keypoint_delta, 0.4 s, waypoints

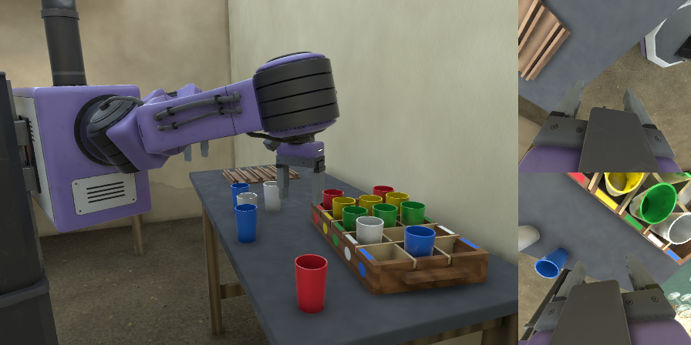R 85 250 783, 1 100 0, 81 -1 -58, 75. L -234 255 1312, 0 100 0, -58 0 -82, 74. Base. Camera 384, -1 24 97, 100 3 0

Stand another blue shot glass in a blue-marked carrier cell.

R374523571498499500499500500 L500500500500500500500500500 B500500500
